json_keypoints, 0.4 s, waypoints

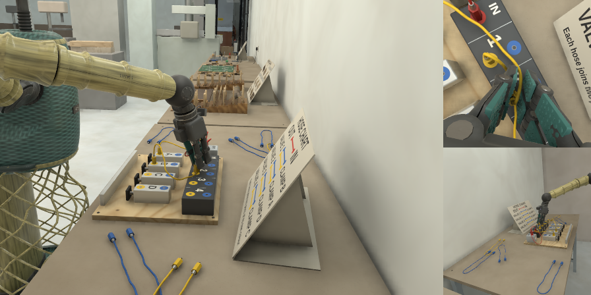R 701 -354 106, 26 23 -94, 68 -74 0, 12. Base. Camera 747 -1374 501, 2 94 -33, 100 -1 3
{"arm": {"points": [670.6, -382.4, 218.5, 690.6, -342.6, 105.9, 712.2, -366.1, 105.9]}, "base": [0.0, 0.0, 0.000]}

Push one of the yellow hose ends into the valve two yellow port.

{"arm": {"points": [671.4, -381.7, 204.5, 692.8, -343.6, 91.9, 711.2, -363.5, 91.9]}, "base": [-0.1, 0.0, -0.001]}
